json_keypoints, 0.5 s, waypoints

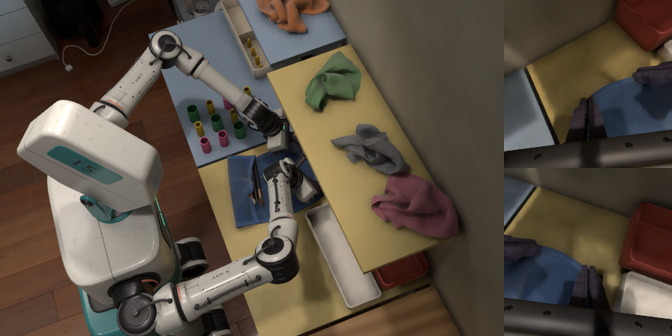R 583 53 19, 49 10 -87, 21 -98 1, 4. L 591 178 19, 46 -20 -86, -41 -91 0, 4. Base. Camera 267 -600 1515, 9 46 -88, 93 -35 -9
{"right": {"points": [524.2, 40.6, 123.1, 580.7, 64.2, 19.2, 585.6, 41.2, 19.3]}, "left": {"points": [535.8, 202.6, 122.9, 586.2, 167.1, 19.2, 596.1, 189.3, 19.3]}, "base": [0.0, 0.0, 0.000]}

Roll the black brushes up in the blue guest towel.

{"right": {"points": [523.7, 42.0, 121.1, 580.3, 64.7, 17.3, 584.5, 45.2, 17.2]}, "left": {"points": [534.9, 201.1, 120.3, 585.4, 167.2, 16.4, 593.5, 185.5, 16.3]}, "base": [0.2, 0.0, 0.000]}
